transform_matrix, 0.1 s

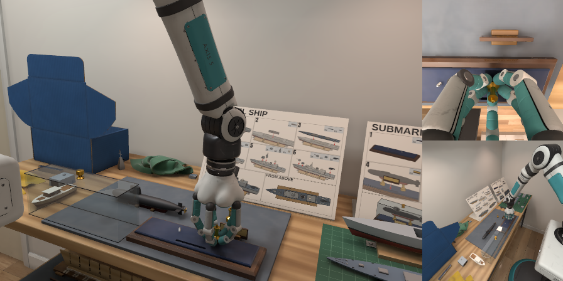R 507 -208 45, 0 0 -100, -76 -65 0, 16, tips 0 -16 146, 15 -5 146, 9 13 146, -10 13 146, -15 -5 146. Camera -43 -455 421, 87 43 -26, 45 -89 5
matrix: 0.654 -0.757 -0.003 0.507 -0.757 -0.654 0.001 -0.208 -0.003 0.001 -1.000 0.045; gripper: 0.016; thumb: 0.000 -0.016 0.146; index: 0.015 -0.005 0.146; middle: 0.009 0.013 0.146; ring: -0.010 0.013 0.146; little: -0.015 -0.005 0.146

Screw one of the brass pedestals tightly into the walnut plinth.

matrix: 0.281 -0.960 -0.003 0.507 -0.960 -0.281 0.002 -0.208 -0.003 0.002 -1.000 0.045; gripper: 0.001; thumb: 0.000 -0.007 0.141; index: 0.004 0.001 0.140; middle: 0.003 0.004 0.139; ring: -0.002 0.003 0.140; little: -0.002 -0.004 0.139
